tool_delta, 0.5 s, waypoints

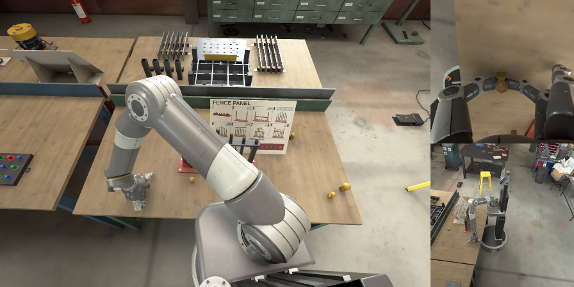R -347 936 286, 0 100 4, -8 -4 100, 13, tips 0 -21 158, 30 107 171, 0 15 160, -30 108 170. Base. Head -10 58. Camera 957, 0 85 53, 100 0 0

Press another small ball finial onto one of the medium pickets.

R481524427498497501488t500515491i500501499m500476485r500492504 B500500500
